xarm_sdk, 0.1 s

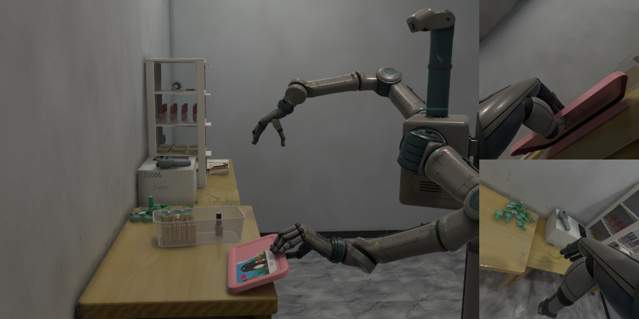R 648 -168 244, 0 0 -100, 100 9 0, 93, tips 15 -10 122, 21 103 119, 4 105 123, -13 105 119, -28 101 98. L 383 425 56, 81 39 -43, -39 -20 -90, 8, tips 15 -32 122, 21 -55 121, 4 -56 123, -13 -53 119, -28 -54 107. Camera -40 1522 487, 43 -89 -17, -90 -43 0
right.set_servo_cartesian([647.7, -167.8, 243.6, 179.8, -0.1, 95.2])
right.set_gripper_position(850)
right.move_thumb(14.8, -9.7, 122.0)
right.move_index(21.3, 103.4, 119.1)
right.move_middle(3.9, 105.1, 122.9)
right.move_ring(-12.5, 105.4, 119.5)
right.move_little(-28.4, 101.5, 98.4)
left.set_servo_cartesian([382.7, 424.7, 55.8, -115.6, -0.5, -64.2])
left.set_gripper_position(77)
left.move_thumb(15.2, -31.9, 122.2)
left.move_index(21.0, -54.8, 121.0)
left.move_middle(3.8, -55.9, 122.9)
left.move_ring(-12.7, -53.4, 119.2)
left.move_little(-27.6, -53.6, 106.9)

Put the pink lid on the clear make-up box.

right.set_servo_cartesian([647.8, -167.9, 243.6, 179.8, -0.1, 95.2])
left.set_servo_cartesian([398.0, 432.5, 89.4, -115.5, -0.4, -66.2])
left.set_gripper_position(60)
left.move_thumb(15.2, -34.2, 122.2)
left.move_index(21.0, -54.7, 121.1)
left.move_middle(3.8, -56.0, 122.9)
left.move_ring(-12.7, -53.2, 119.2)
left.move_little(-27.7, -54.2, 107.0)
